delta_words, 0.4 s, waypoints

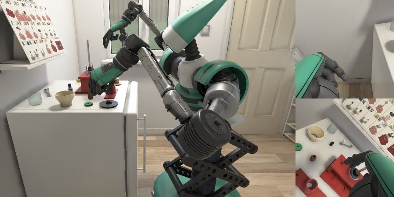R -165 105 1093, 0 100 0, -96 0 -26, 96, tips 15 -12 123, 23 106 124, 6 106 125, -10 40 67, -22 38 64. L -166 228 677, -18 91 38, 92 1 39, 18, tips 15 -23 124, 15 -70 126, 7 -43 74, -10 -40 66, -22 -39 60. Base. Camera 1219, 1 35 94, 100 -2 0

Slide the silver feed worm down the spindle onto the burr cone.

R left 15 down 2 away 27 tipnear 2 ccw 1 tipright 1 close 16t500512501i500484501m500487500r500500499l501501496 L open 1t500500500i500501500m500500500r500500500l500500500 B500500500
